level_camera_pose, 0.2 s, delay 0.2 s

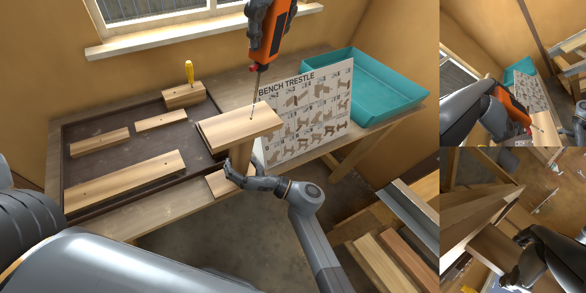R 64 547 345, -44 -1 90, -90 1 -44, 63, tips 17 8 124, 27 87 125, 6 88 124, -16 88 121. L 79 161 353, 2 100 1, -72 2 -70, 35, tips 17 -19 123, 26 -70 125, 6 -71 125, -14 -63 121. Base. Camera 1498, 0 80 60, 100 0 0
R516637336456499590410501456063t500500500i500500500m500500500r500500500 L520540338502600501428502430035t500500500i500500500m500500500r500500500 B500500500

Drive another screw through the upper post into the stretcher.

R516638336457499590410501457048t507548487i501473497m498483497r495493499 L520542339503600502428503430021t505459485i498529489m500520492
